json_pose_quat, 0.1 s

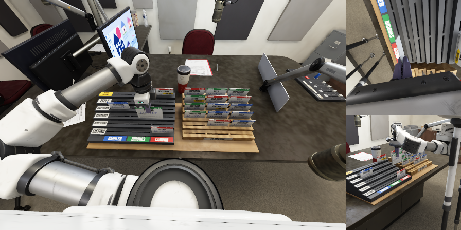R 578 122 237, 0 -1 -100, 100 0 0, 1. Base. Head 2 52. Camera 245 2 634, 61 2 -79, 3 -100 0
{"arm": {"position": [0.578, 0.122, 0.237], "rotation": [0.002, 0.706, 0.708, -0.002], "gripper": 0.001}, "base": [0.000, 0.000, 0.000], "head": [0.030, 0.914]}

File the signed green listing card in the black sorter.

{"arm": {"position": [0.571, 0.175, 0.236], "rotation": [0.000, 0.706, 0.709, -0.002], "gripper": 0.000}}
